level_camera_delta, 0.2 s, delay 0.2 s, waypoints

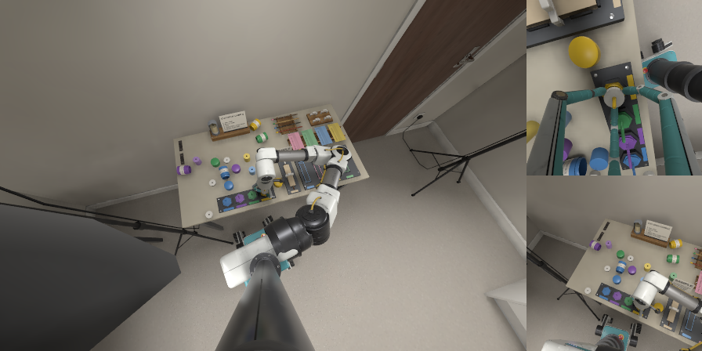R 6 974 281, 0 100 -1, -48 -1 -88, 37, tips 0 -24 199, 21 12 199, -22 13 199. Camera 1017, 0 93 36, 100 0 0

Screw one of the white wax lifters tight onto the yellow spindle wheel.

R500500500500495500508t500495500i503502500m497501500
